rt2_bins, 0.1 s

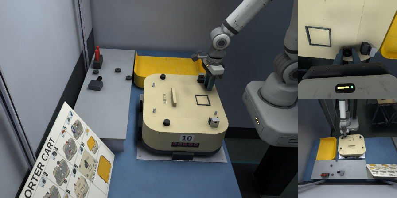R 377 -11 156, 0 1 -100, 21 -98 -1, 27. Base. Camera 664 857 769, -3 -78 -63, -100 -1 6

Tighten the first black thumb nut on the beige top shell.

0 128 128 128 128 128 128 214 128 128 128
